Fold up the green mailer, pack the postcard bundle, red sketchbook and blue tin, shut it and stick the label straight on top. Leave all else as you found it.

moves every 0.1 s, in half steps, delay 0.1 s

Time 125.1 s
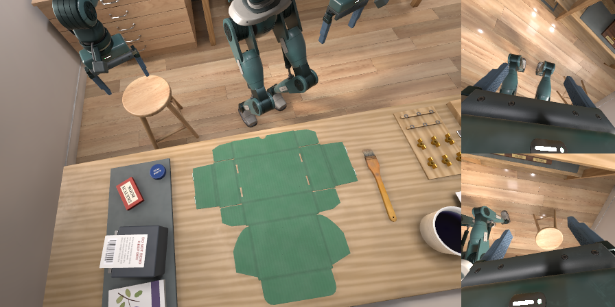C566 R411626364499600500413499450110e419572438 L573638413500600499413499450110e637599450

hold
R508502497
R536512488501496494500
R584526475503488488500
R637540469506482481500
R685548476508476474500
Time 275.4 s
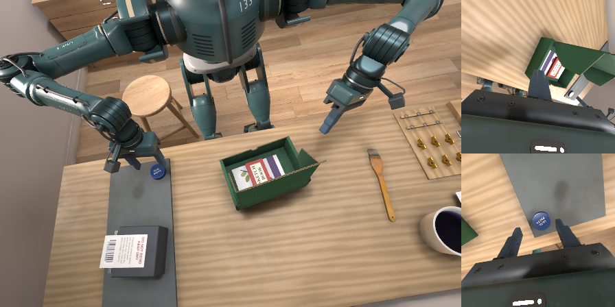C566 R427650305500598483400500497066e360598349 L547632320466586463428451451000e611598399

R491552502500500500497
R491560502
R496554501
R498548501
R498538501e502502499
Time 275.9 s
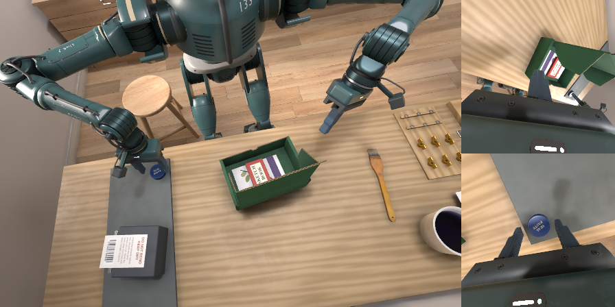C566 R426661306500598483400500497063e359601350 L547632320466586463428451451000e611598399

R500522500
hold
hold
R500502500500500500479
hold
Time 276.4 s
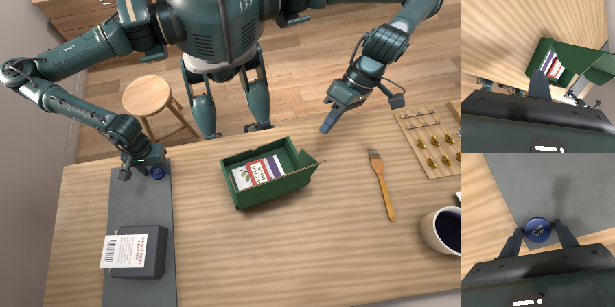C566 R426667306500598482400500497063e360602350 L547632320466586463428451451000e611598399

hold
hold
hold
hold
R500500500500500500494
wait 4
R500466500
R500430500
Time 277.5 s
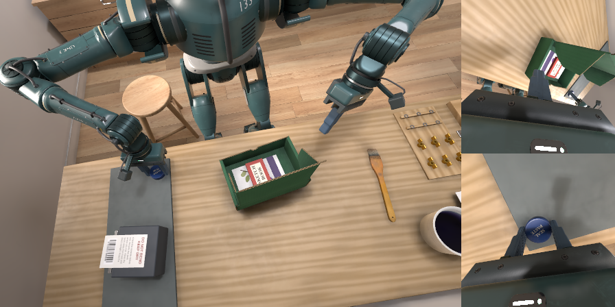C566 R426667306500598482400500497048e360602350 L547632320466586463428451451000e611598399

R500404500
R504396499
R522400493500496500500
R547416489500494500500e533460458
R578452484501490502500e555454436
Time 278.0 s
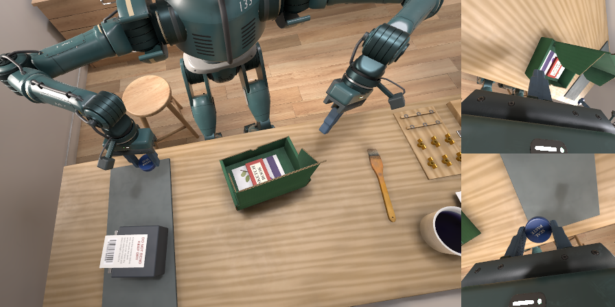C566 R428643305501598482400500496048e361597349 L547632320466586463428451451000e611598399

R601484481501488502500
R611502481500486500500
R612504486499486498500
R612504493499488498500
R611504501499488498500e593478447
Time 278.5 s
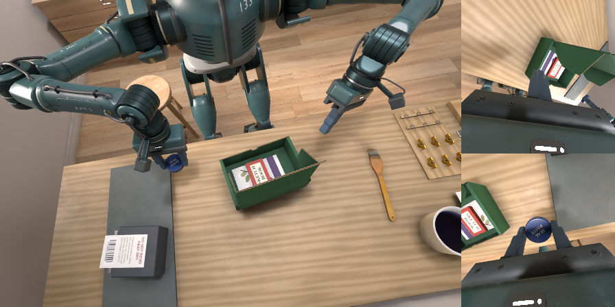C566 R453637301502599483401499486048e380588330 L547632320466586463428451451000e611598399

R611506511499488498500e595478456
R610506520499488498500
R609508525500490500500
R609508525500490500500
R607514522500490500500
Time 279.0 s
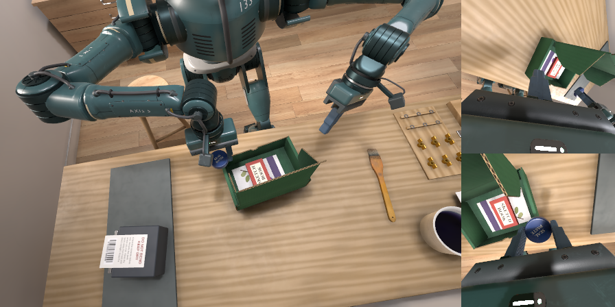C566 R483639304504598483403499476048e406583319 L547632320466586463428451451000e611598399

R600524517500490497500e596506488
R576544498500492497500e571516491
R547564479
R524576469
R514574469
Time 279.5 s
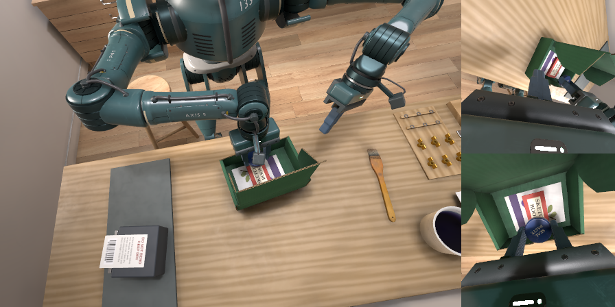C566 R505648306505599484405500469048e427587315 L547632320466586463428451451000e611597399

R507560480
R501542492
R499522498
hold
hold
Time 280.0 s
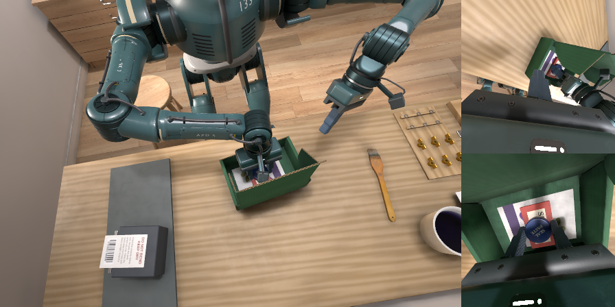C566 R507662302506598484405500469048e430595314 L547632320466586463428451451000e611597399

R500502500500500500510
R500502500500500500508
hold
hold
R498496501
R496472511
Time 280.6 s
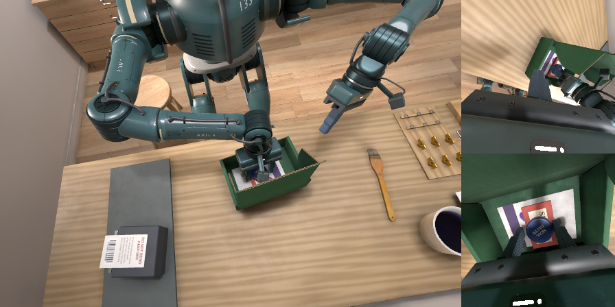C566 R507662302505598484405500469056e430595314 L547632320466586463428451451000e611597399

R493442520500498500500e489462506
R492420526497490502500
R492412526495482506496
R497422520493474508500
R501438512493468508495
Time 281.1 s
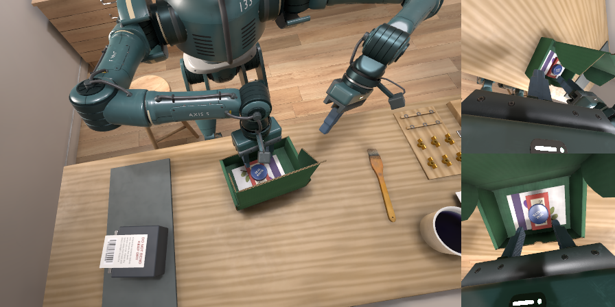C566 R505644307505598481408497460052e428586315 L547632320466586463428451451000e611598399

R502446509493464510500
R502448506493464510500
R504448505492464509500e506466511
R504448505492464509496
R505448504490464510500
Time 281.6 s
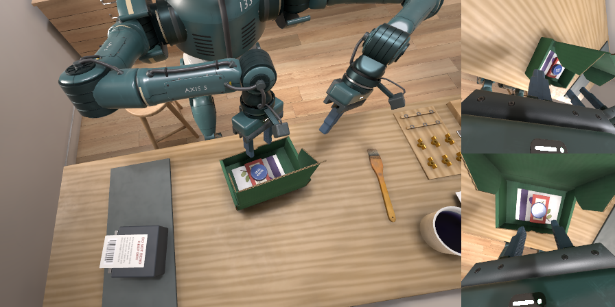C566 R506630309504597476426486434047e429578318 L547632320466586463428451451000e611598399

R507450500490466510500
R509452496492466509500
R511452492492464509500
R513452488492464509500
R515454484490464510497
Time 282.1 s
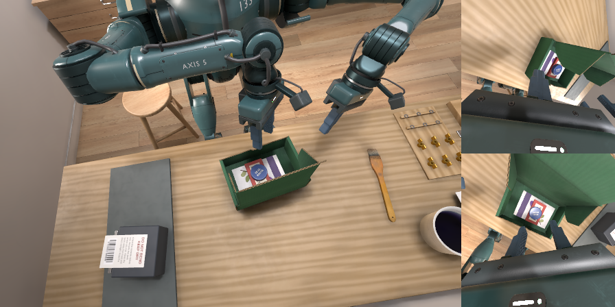C566 R508617308504595469453475415046e431572320 L547632320466586463428451451000e611597399

R517456480492466509500
R518456477492466509500
R518456474490464510500
R520456473490464510500e515482514
R522458469492464509500e517484512
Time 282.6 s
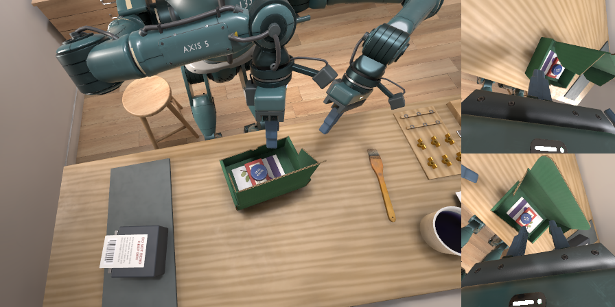C566 R513605302507593463485465408043e435568322 L547632320466586463428451451000e611597399

R522464463492464509500
R524474449492464509500
R526486435492464509500
R526494428490468507500
R522500433490472507500
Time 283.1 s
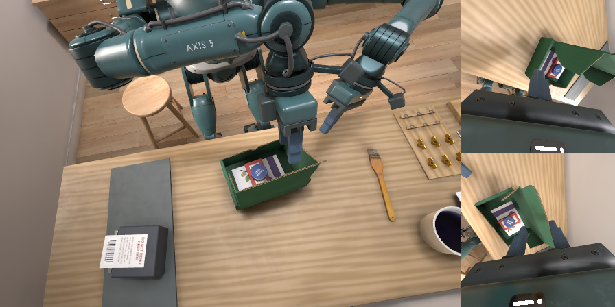C566 R519598289512591460518458411043e440567324 L547632320466586463428451451000e611598399

R513500458494482505500
hold
hold
hold
R499522506 L515508474501504512500
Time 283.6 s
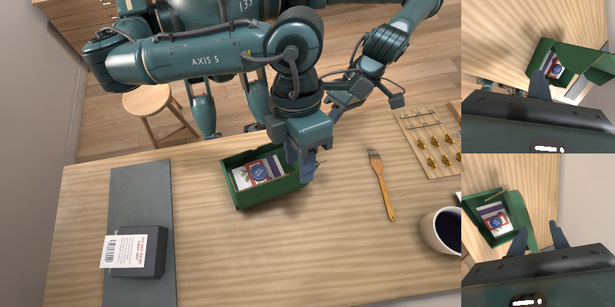C566 R521598282514590458529456415043e444569324 L547632320466586463428451451000e611598399

R498544511e486510491 L532514446505508524500
R500556513e482514489 L539522423507510532500
R498552514502500499491e486516488 L535526411508508534500
R496532515 L518534404508506531500
R494510515500500500483 L495540401509504528500
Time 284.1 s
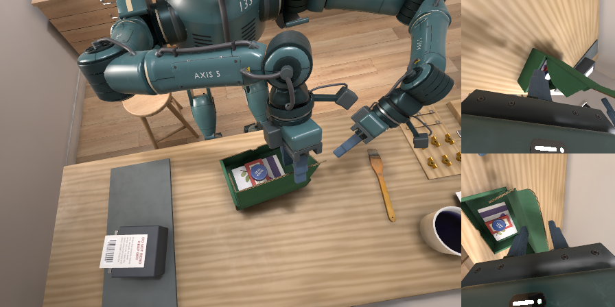C566 R521609285514590458528456415036e441572322 L555637303444578471438438452000e610602392

R494498515 L462546413509506526500
R494496515501500502484 L435552434508508521500
R492496523 L412554453506510518500
R492498529500500500492 L403554468506510515500
R494502522500500500495 L407550480505510514500
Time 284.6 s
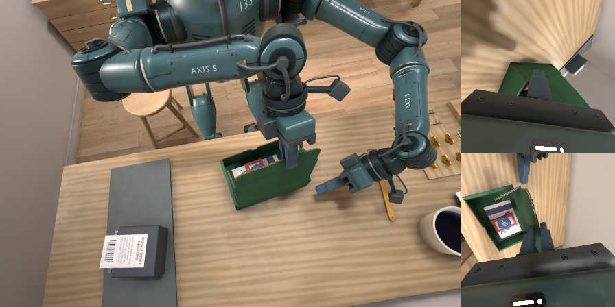C566 R519608290514590459528456415009e439572321 L540649285427566482448429451000e597613370

R497502512 L420542490504508512500e461526465
L447524510
L474508525501502502500
L491500522
R500500500
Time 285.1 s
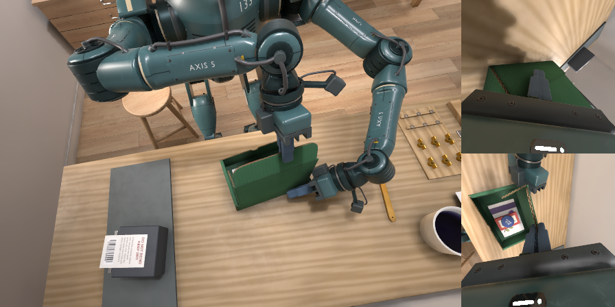C566 R518609293513590459528457414004e437571321 L525657286422561487451427452000e590618364

hold
R500500500
R500502500496500498500
R499506506484500495500
R497510510470500490500
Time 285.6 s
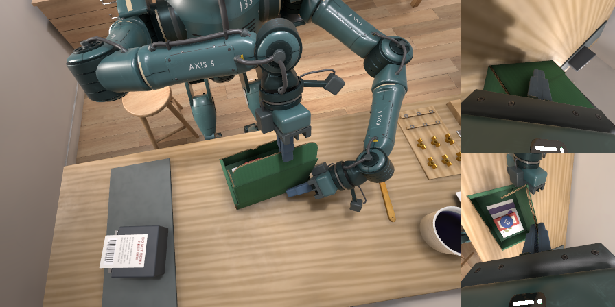C566 R518609293514589457528455415004e437571321 L525657286422561487451428452000e591618365

R496514511463500488500
R497516510463500488500e480490503
R498518507464500489500e488490504
R498518504464500489500e494494502
R500518503464500489500e498498501
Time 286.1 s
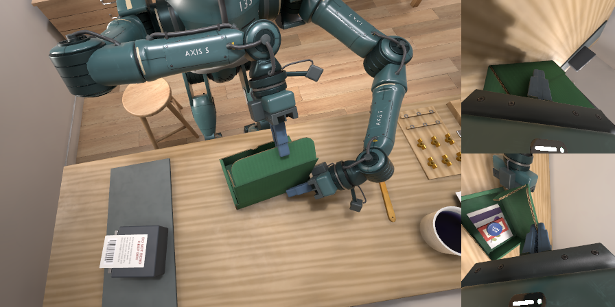C566 R518611296522569431522428434003e431569322 L525657286422562487451428452000e591618365

R498518504463500488500
R497518502464500489500
R498518501464500489500
R499520498464500489500
R499520498464500489500
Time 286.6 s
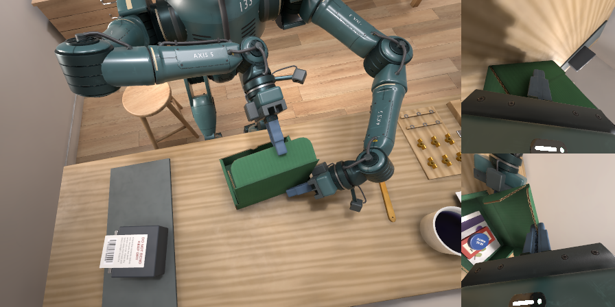C566 R517613297529540413512408462003e433569322 L525657286422561487451428452000e591619365

R499520498466500491500
R499520498467500490500e537516499
R499520498466500488500e540518500
R499520498467500490500 L500496500
R497520502 L500480500
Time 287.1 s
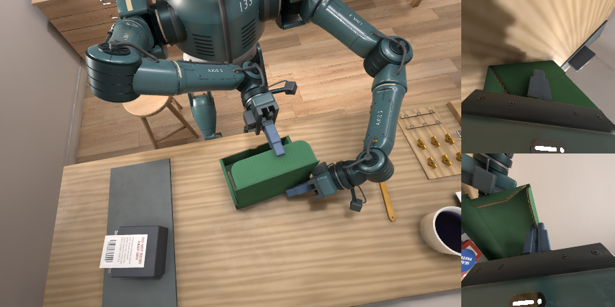C566 R517617297531505405501400495003e442573321 L525657286422561487451428452000e591619365

R496522508500500500507 L500460497
R493530518514500505500 L500438500499500498500
R492536523522500509512 L498426504498500497500
R489538528528500511500 L495430516495500496500
R488536534531500512513 L492448526494500495500
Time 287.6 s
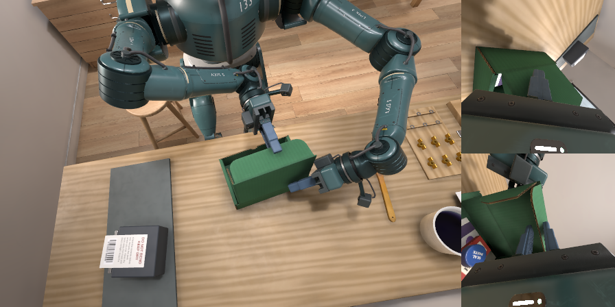C566 R516623301531510406503400491023e445577321 L525643287423562487449428453000e592613365

R486538535534500512500 L492474526495500494500
R488538537534500512512e489504496 L492492523496500495500
R488538537534500512500 L491502522496500495500
R489538536534500512505 L492506523496502495500
R488540534534500512500 L491508522495502496500
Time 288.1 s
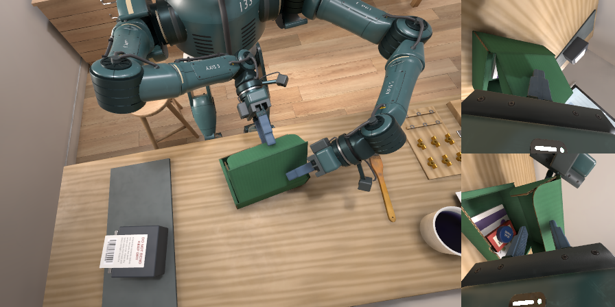C566 R513631311529539413512408463048e441578319 L523638293427566483446428456000e596609369

R490542533534500512500 L491510522495502496500e512494516
R488544531531502512500 L491512522496500495500
R490546530530502510500 L491514522496502495500
R492548523527500510500 L491518522496502495500
R495542516524500509500 L494518519498502494500
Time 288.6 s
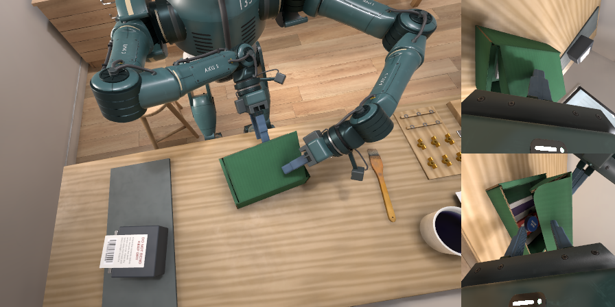C566 R510642320524563427519423440048e440582317 L522641298430568479442428460000e599608373

R499528506515500506500 L494514515499502496500
R500514497507500502500
hold
hold
R502516496507500502500 L496512508502502499500
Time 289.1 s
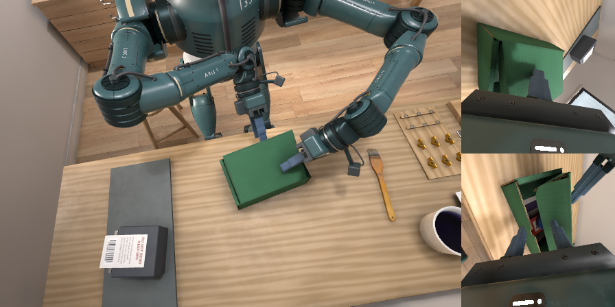C566 R509646322523570432522429433048e439585316 L521642299432569477441429462000e600607374

R502530499512500503500 L495520514499502496500
R500534500514500505500 L494524515499502496500
R500530497511502504500 L492524516499502496500
R500524497507502502500 L492522516499502496500
R500518500504500502500 L494524515499502496500
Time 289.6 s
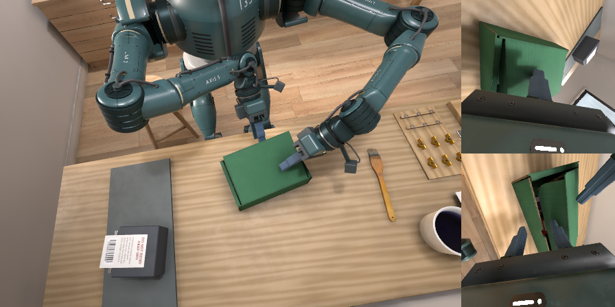C566 R508652324520577439524436427047e438589315 L521645301434571474438430464000e601608376

R498500507 L494526515502504496500
R495480514 L495528514502504496500
R493468520 L495534514501504494500
R492466523499502498492 L496538511500502493500
R494466522 L496536505500502493500
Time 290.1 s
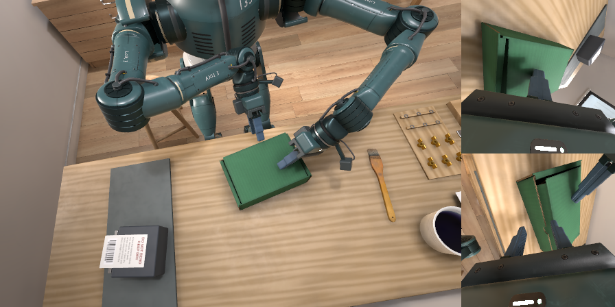C566 R507650328520578440525437426048e439589315 L520649303436573474436431467000e602608377

R496468515 L497526502498502494500
R498480507 L498524504
L500524503
hold
R500500497
hold
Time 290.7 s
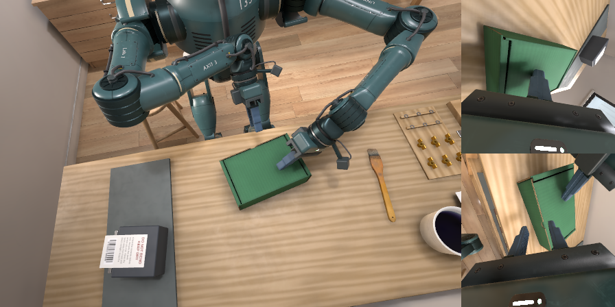C566 R506644331520578440524437426040e439586316 L520651303438573471434432469000e602609377

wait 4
R503502498
hold
hold
hold
R498468501e490474507 L500492497
R496436498500500500497e489474508 L504460495505500496510e497472492
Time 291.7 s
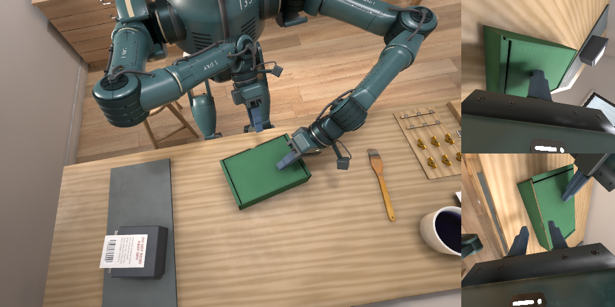C566 R506644331519578440524437426040e439586316 L520651303438573472434432469000e602609377

R480426477494500499500e451460505 L517428502504498495507
R461438449492500499493 L532418519504494489509
R446464425489502496500 L552440546507490482500
R438486411486502495500 L568462567508486477500
R433500405486502495500 L577478579509486476500e533468573
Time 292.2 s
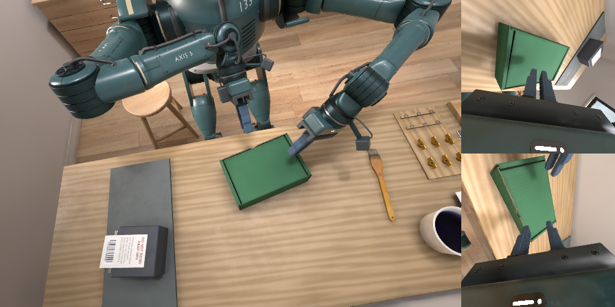C566 R497629319521573435522432430032e425578317 L528635309447580472429441462008e604600380

R433500405486502495500 L576478581509486476500e529474576
R433500405485502496500 L577478582508484474500e524482575
R433500405485502496500 L576480581508484474500e521486577
R436498405486502495500 L567482569506486478500
R435500404486502495500 L555486556507490482500
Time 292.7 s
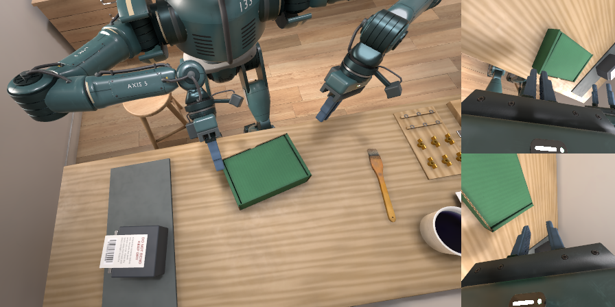C566 R479629294522564426519423439032e396585321 L548629330471591471425460448008e611594401

R435500404486502495500e429522536 L532492533504494489500
R435500404485502496500
R435496404485500496500 L501500502
R433500405486500495500 L500502500
R433500405485502494500
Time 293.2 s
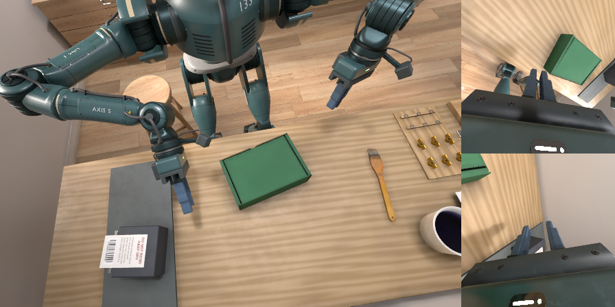C566 R462629268523553418515415449032e378592331 L554628336478594472424466444008e613593408

R435498407485502494500
R442498416488502497500
R451498432490502497500
R473498460493500498500
hold
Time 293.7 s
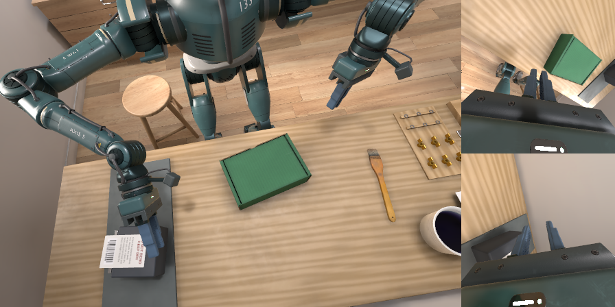C566 R446629247524543413511410458032e371597336 L554628336478594472424466444008e613593408

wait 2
R500502500
hold
B500500495
B500502482
B500504464
